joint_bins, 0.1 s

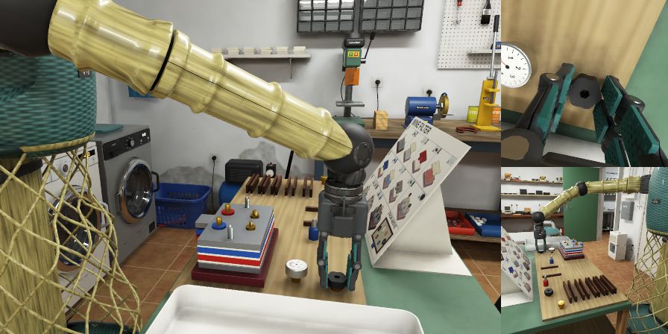R joints 88 42 66 75 95 65 -55, 867 -352 904, 0 -1 -100, 100 -5 0, 34. Torso joints 820. Base. Camera 793 -949 1266, -14 95 -27, 99 14 0

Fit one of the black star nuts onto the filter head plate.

129 129 128 129 128 129 128 56 128 128 128 128
